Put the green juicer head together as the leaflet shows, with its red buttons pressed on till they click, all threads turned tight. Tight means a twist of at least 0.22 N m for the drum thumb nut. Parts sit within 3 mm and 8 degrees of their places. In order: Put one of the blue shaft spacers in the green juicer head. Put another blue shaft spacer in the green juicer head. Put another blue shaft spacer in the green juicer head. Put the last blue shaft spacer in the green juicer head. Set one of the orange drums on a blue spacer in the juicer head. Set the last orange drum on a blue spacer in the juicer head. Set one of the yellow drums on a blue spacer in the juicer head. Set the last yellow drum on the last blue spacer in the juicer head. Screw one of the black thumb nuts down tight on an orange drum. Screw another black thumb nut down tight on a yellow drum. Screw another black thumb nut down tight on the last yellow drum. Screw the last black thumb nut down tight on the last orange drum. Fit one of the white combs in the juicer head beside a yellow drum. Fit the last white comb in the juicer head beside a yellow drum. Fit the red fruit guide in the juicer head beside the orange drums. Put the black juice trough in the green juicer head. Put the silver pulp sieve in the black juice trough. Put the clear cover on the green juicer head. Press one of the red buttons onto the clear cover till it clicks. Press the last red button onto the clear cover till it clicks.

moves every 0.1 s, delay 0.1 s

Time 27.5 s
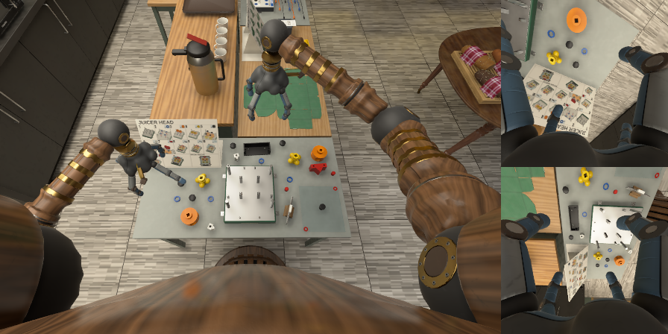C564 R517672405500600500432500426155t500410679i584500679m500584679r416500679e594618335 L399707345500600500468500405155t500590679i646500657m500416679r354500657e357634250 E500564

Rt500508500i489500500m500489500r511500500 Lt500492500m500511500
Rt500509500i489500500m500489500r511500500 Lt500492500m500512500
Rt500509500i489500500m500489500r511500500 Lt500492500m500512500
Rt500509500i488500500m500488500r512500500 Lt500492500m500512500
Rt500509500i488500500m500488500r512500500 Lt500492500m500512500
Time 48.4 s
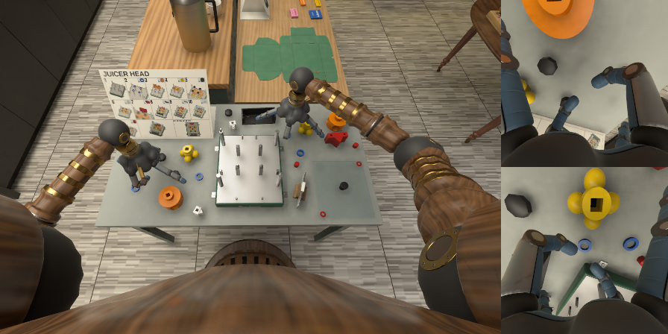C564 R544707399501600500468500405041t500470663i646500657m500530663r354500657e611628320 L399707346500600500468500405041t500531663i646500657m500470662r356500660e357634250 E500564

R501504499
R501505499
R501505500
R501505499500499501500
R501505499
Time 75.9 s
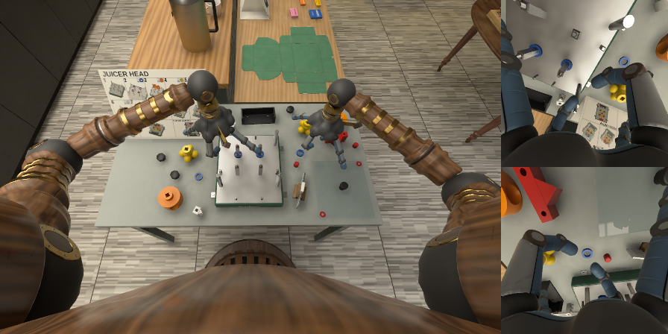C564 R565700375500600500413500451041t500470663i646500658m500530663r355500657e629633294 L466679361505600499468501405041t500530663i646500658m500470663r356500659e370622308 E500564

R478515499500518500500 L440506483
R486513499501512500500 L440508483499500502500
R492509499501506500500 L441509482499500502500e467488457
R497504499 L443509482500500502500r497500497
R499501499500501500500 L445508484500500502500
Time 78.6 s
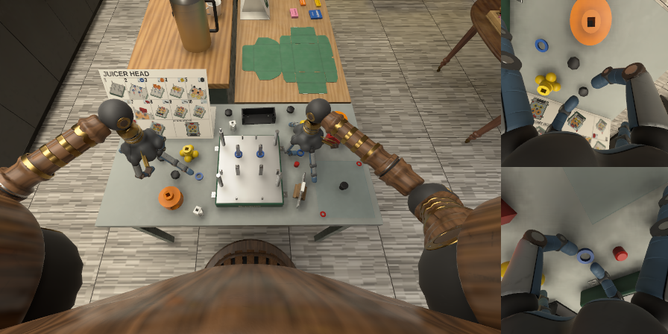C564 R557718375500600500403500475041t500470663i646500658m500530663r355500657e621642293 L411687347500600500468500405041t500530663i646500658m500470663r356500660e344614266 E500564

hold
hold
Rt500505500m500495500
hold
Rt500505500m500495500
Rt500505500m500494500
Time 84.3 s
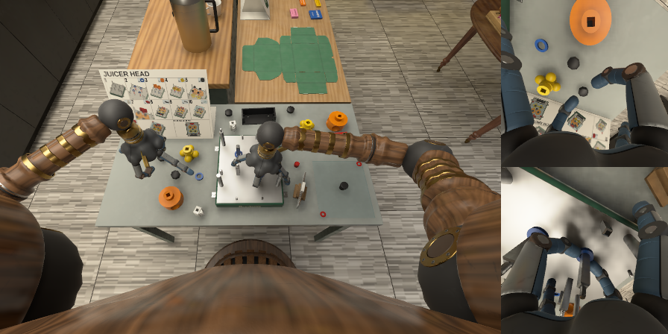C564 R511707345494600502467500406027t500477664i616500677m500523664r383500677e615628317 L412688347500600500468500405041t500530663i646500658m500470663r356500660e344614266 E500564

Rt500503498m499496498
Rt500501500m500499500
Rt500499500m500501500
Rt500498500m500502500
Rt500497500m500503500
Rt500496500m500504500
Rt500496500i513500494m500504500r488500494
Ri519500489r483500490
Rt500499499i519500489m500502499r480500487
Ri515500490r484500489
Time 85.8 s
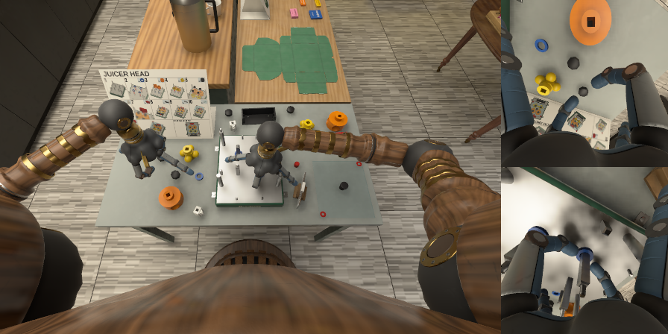C564 R511706345494600502467500406037t500472663i644500659m500529663r355500658e616627317 L412688346500600500468500405041t500530663i646500658m500470663r356500660e344614266 E500564

R501482499r499500499
R500477500
R501470499
R501464499
R501461499
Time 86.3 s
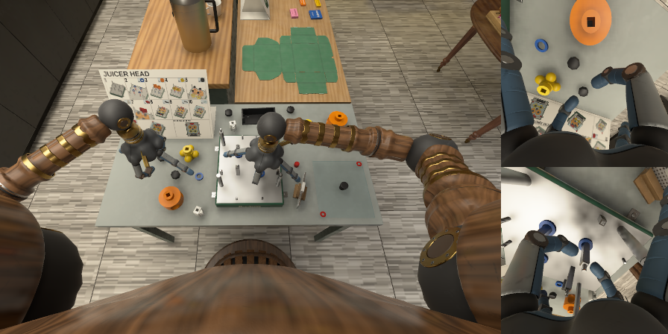C564 R511690345494600502467500406037t500472663i646500657m500529663r354500657e617622321 L411688346500600500468500405041t500530663i646500658m500470663r356500660e344614266 E500564

R500466499
R501474499
R501484499
hold
hold
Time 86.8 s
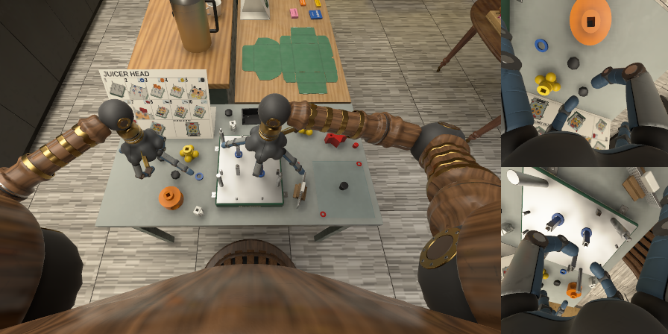C564 R511678345494600502467500406037t500472663i646500657m500529663r354500657e617618324 L412688346500600500468500405041t500530663i646500658m500470663r356500660e344614266 E500564

hold
hold
Rt500496503i498500502m500503503r502500502
Rt500479513i490500508m500520513r510500508
Rt500453519i477500516m500550520r523500516
Rt500435514i469500518m500570514r531500518
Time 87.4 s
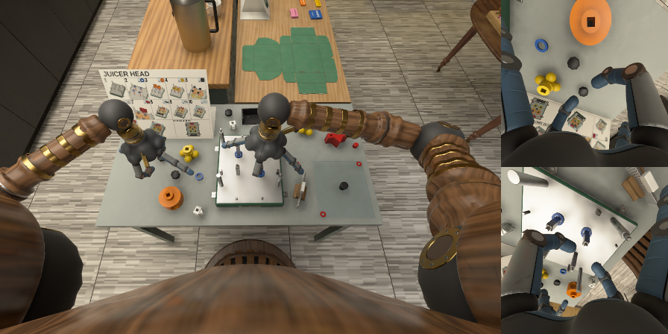C564 R511679345494600502467500406077t500451676i637500665m500548676r363500665e617618324 L412688346500600500468500405041t500530663i646500658m500470663r356500660e344614266 E500564

Rt500442504i473500514m500556504r527500514
R501499499t500462497m500538496
hold
hold
hold
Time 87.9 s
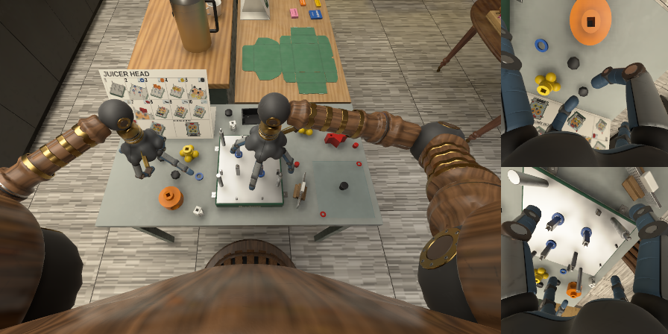C564 R511679345494600502467500406195t500390679i610500679m500610679r390500679e617618324 L412688346500600500468500405041t500530663i646500658m500470663r356500660e344614266 E500564

R504491501t500508499i496500500m500497499r504500500 L505500498500505500500t500497500m500503500r498500498
R508483505500501500500t500513500i490500500m500491500r510500500 L510501498500511500500t500498499m500503498
R518483513500502500500t500512500i488500500m500489500r512500500 L515504499500518500500t500498500m500502500
R530487521500502499500t500508500i488500500m500489500r512500500 L519507499500523500500t500499500m500502499
R541494529500502499500t500505500i488500500m500489500r511500500 L523510499500529500500t500497499i497500502m500505498r500500499e502489527
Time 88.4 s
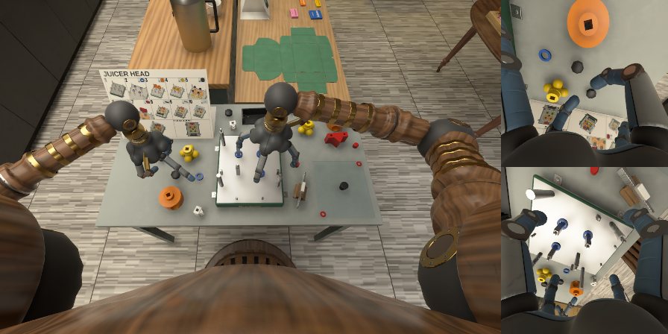C564 R518672351495600502465500406175t500404679i597500679m500598679r402500679e622613323 L417690346501600500445500417036t500528662i646500658m500472662r357500661e345612272 E500564

R548500534500503499500t500504500i488500500m500489500r511500500 L526512499500533501500t500499500i500500499m500501500r497500497
R550503537500504499500t500504500i488500500m500489500r512500500 L528514499500534500500t500500501i501500499r495500496
R550505537500503499500t500506500i488500500m500489500r512500500 L527514499500535500500m500498502r497500497
R549507536500503499500t500507500i488500500m500489500r512500500 L526513499501535500500r495500496
R549510536500504499500t500508500i488500500m500489500r512500500 L527513498500534499500
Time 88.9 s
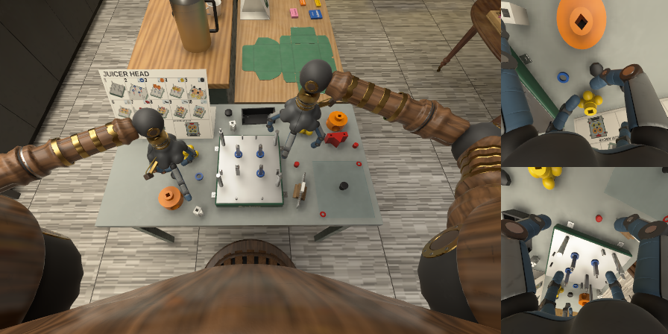C564 R545674371496600501460500409150t500412679i579500679m500582679r420500679e635607314 L431698346499600500405499469034t500527663i646500657m500473663r356500660e347606289 E500564

R549512535500503499500t500509500i488500500m500489500r512500500 L526513498500533499500
R548514535501503499500t500509500i488500500m500489500r512500500 L525513499500532500500
R548515536501504499500t500509500i488500500m500488500r512500500 L521512499500527500500
R548516535501503498500t500509500i488500500m500488500r512500500 L516510499500521499500
R547516535501503498500t500509500i488500500m500488500r512500500 L511509498501514499500
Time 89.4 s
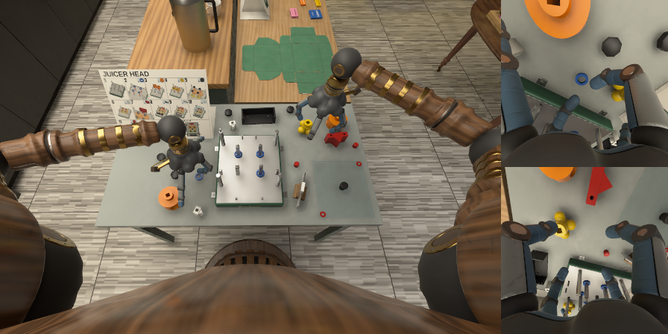C564 R574684393498600500454499411116t500427679i560500679m500563679r439500679e640605310 L444706346500600500404500527034t500527663i646500658m500473663r354500658e354603303 E500564

R546515535500503499500t500511500i488500500m500488500r512500500 L506508498501508500500
R545515534500503499500t500512500i488500500m500487500r512500500 L502504499
R543515532501503498500t500512500i488500500m500487500r512500500e492495512
R536513528502503498500t500513500i488500500m500487500r512500500e492495513 L500500499500500500500
R529509522501502499500t500513500i488500500m500487500r513500500
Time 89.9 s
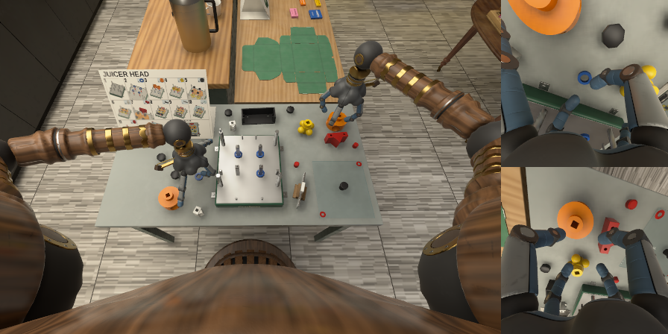C564 R596691410499600500449499414083t500444679i545500679m500547679r455500679e637603315 L445707346500600500405499531034t500527663i646500658m500473663r354500658e355604305 E500564

R520506515501501499500t500513500i495500500m500494500r506500500
R512503509t500513500i495500500m500494500r506500500
R504501504501501499500i499500500m500498500r501500500 L499499499
Rt500503499i492500498m500492498r508500498
Rt500503500i498500500m500497500r502500500
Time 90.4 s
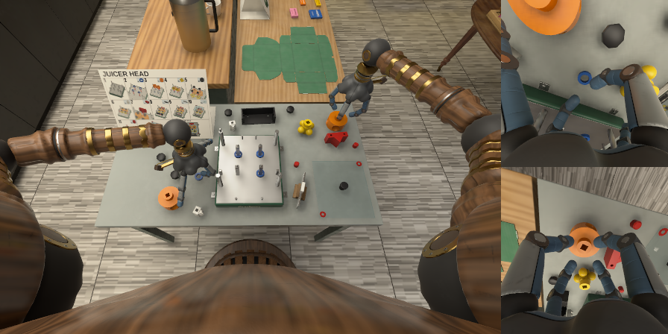C564 R603693415500600500447500415056t500460679i535500678m500536679r465500678e635603317 L445707346500600500405499531034t500527663i646500658m500473663r354500658e355604305 E500564

Rt500502499i498500499m500497499r502500499
R500499499t500506498i496500498m500495498r504500498
Rt500501500i501500500m499500500r499500500
Rt500502499i497500499m500497499r503500499 L500503499
Rt500504499i494500498m500494498r506500498 L499509499500500499500
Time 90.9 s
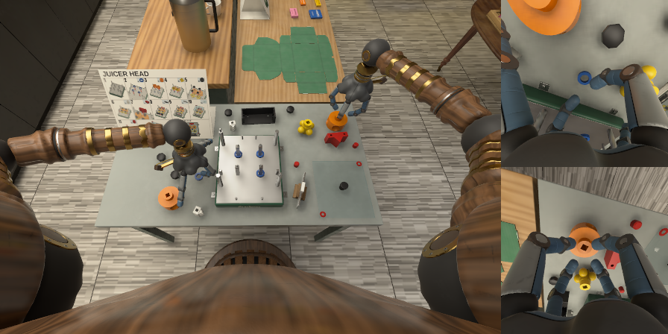C564 R603693415500600500448500415050t500464678i533500678m500533678r467500678e635603317 L445708346500600500405499531034t500527663i646500658m500473663r354500658e355604305 E500564

Rt500501501i503500501m500503501r497500501 L498516499
Rt500500501i500500501m500501500r499500500 L498522499500501500500
Ri506500502m500506502r494500502 L500521499
Rt500499500 L500513499
L500506499
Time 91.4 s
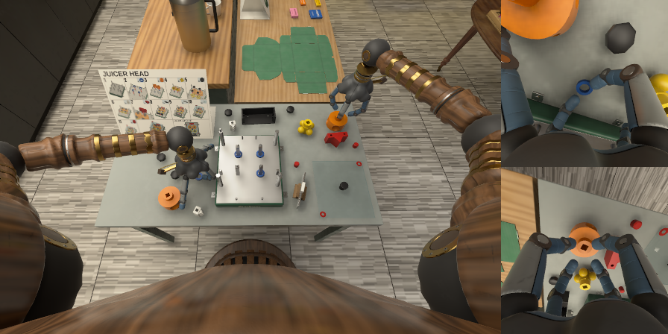C564 R603693415500600500448500415051t500465678i535500678m500535679r465500678e635603317 L445718346500600500405500532034t500527663i646500658m500473663r354500658e357609304 E500564

hold
hold
hold
Lt500495500m500505500
hold
Lt500495500m500505500
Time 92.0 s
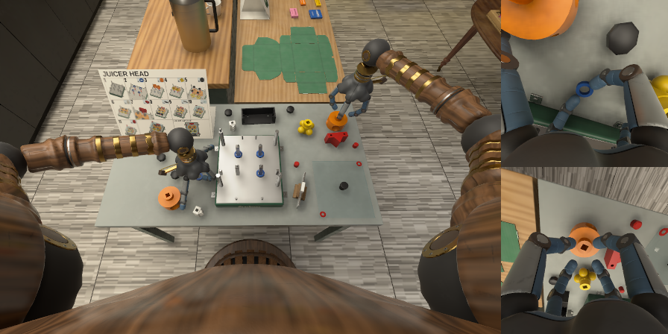C564 R603693415500600500448500415051t500464678i536500679m500535679r465500678e635603317 L445718346500600500405500532027t500523663i646500658m500476663r354500658e357609304 E500564

Lt500495500m500505500
Lt500498498i499500501m500503498r501500501
Lt500497497i495500504m500506496r505500504
Li493500506m500506495r507500506
Lt500495497i492500506m501507496r508500506
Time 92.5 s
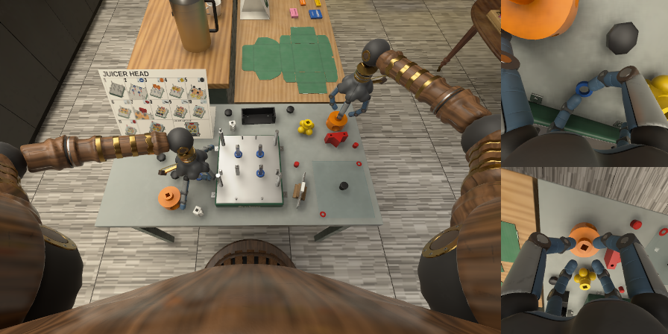C564 R603693415500600500448500415051t500464678i536500679m500535679r465500678e635603317 L445718346500600500405500532025t500522663i642500661m499477663r358500661e357609304 E500564

Li492500506m501508496r508500506
Lt500494497i492500506m501508496r508500506
Li492500505r508500505
L499497499i492500505r508500505
L499492499i492500505r508500505
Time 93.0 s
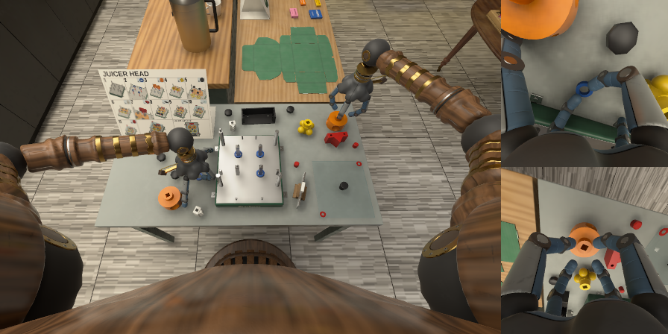C564 R603693415500600500448500415051t500464678i536500679m500535679r465500678e635603317 L445718346500600500405500532025t500521663i630500669m500477663r370500669e357609304 E500564

L500483499i492500505r508500505e497489504
L500473499i491500505r509500505
L501464499
L502459499500502500500i494500503r506500503
L505453499500504500500i495500502r505500502
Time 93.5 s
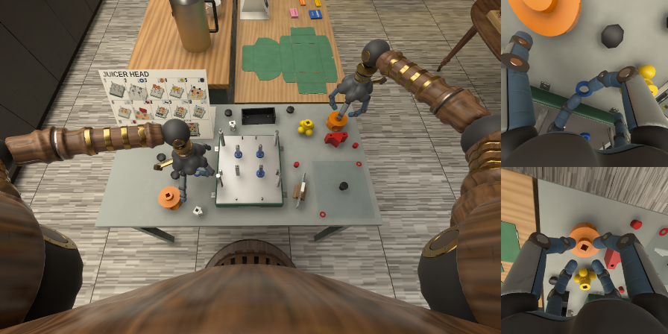C564 R603694415500600500448500415051t500464678i536500679m500535679r465500678e635603317 L445702345500600500406500533025t500521663i619500675m500477664r381500676e354600306 E500564

L510447499499506500500
L516446499499510500500
L522450499500515500500
L534467498500522500500
L548491498499531500500e538490546
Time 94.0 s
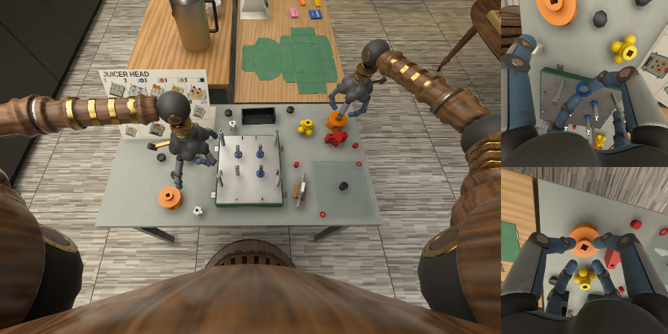C564 R603694415500600500448500415051t500464678i536500679m500535679r465500678e635603317 L456676345500600501417500555025t500521663i615500677m500477664r385500677e358587317 E500564

L556507498499535500500e549497549
L555511497500534500500
L547510497501530499500
L536510497500524499500
L523510497500516499500
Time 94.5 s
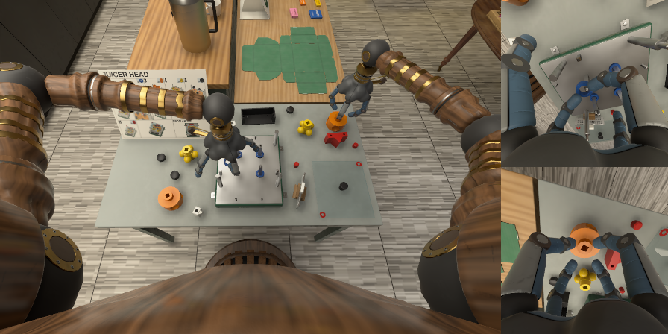C564 R602694415500600500447500415051t500464678i536500679m500535679r465500678e635603317 L483682344499600499463500593025t500521663i615500677m500477664r385500677e382587338 E500564

L511509498501508499500
L503506499501503499500
hold
L500500499
hold
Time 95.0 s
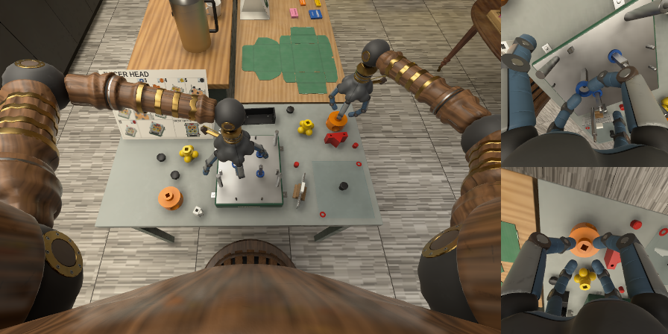C564 R603694415500600500448500415051t500464678i536500679m500535679r465500678e635603317 L487685344500600500470500595025t500521663i615500677m500477664r385500677e386588340 E500564

L499500499500500500500
L499501499
L500502499t500495497m501509494
L500504499
L499507499
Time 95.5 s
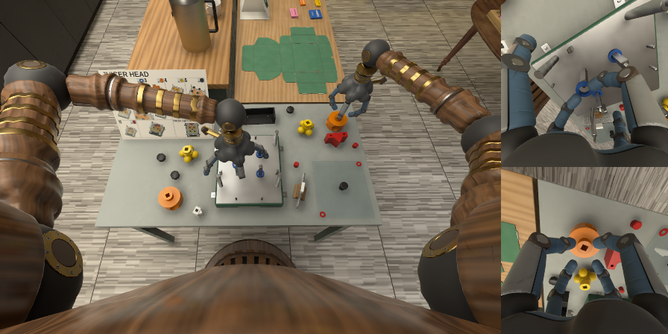C564 R602694415500600500448500415051t500464678i536500679m500535679r465500678e635603317 L487686344500600500470500595025t500522663i615500677m500478663r385500677e386589340 E500564

L499509499
L499510499
L499510499
L499509499
L499511499
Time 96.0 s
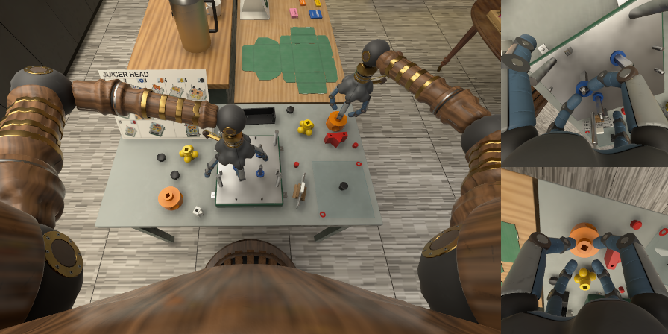C564 R602694415500600500448500415051t500464678i536500679m500535679r465500678e635603317 L487691344500600500470500595025t500522664i615500677m500478663r385500677e387592339 E500564

L499515499501500498500
L499519499501500496500
L498522499502500496500
L498522499502500497500
L498517499501500498500
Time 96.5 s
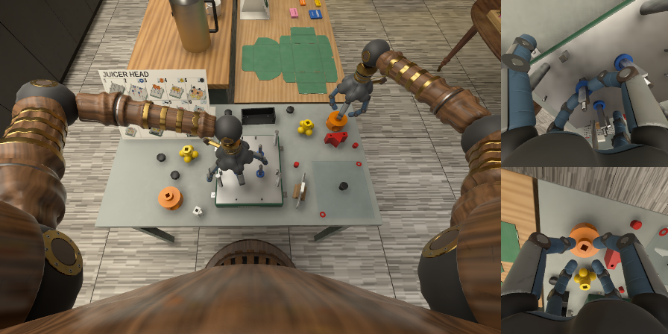C564 R603694415500600500448500415051t500464678i536500679m500535679r465500678e635603317 L487702344505600502470500595025t500522664i615500677m500478663r385500677e385599336 E500564

L499513498
L499510499
L500506499
hold
hold
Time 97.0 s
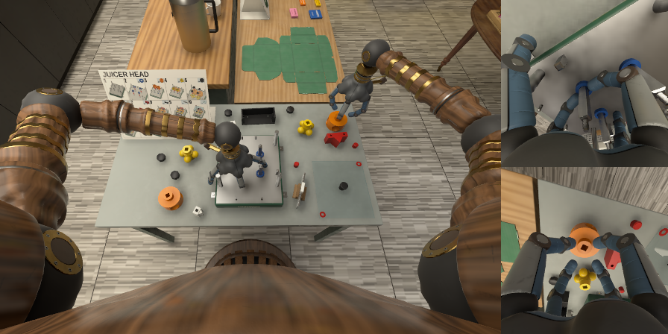C564 R603694415500600500448500415051t500464678i536500679m500535679r465500678e635603317 L487707344506600502470500595025t500522663i615500677m500478663r384500677e385602334 E500564

Lt500496497m500506496
Lt500499499m500502499
Lt500501500m500499500
Lt500502500
Lt500503500m500497500
Lt500503500m500497500
Lt500505500i506500497m500494500r495500498
L499500499i516500491m500496500r486500492
Li517500491r480500488
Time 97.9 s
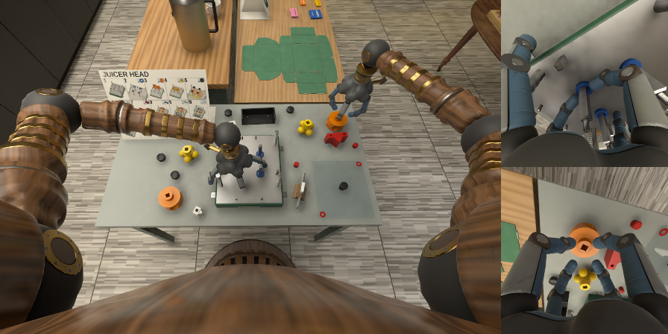C564 R603694415500600500448500415051t500464678i536500679m500535679r465500678e635603317 L487707344506600502470500595034t500527663i618500676m500473663r382500676e385602334 E500564

Li517500490r481500488
Li514500491r486500490
L499498499i512500490r490500493
L499497499i509500493r492500494
L499493499e500494503
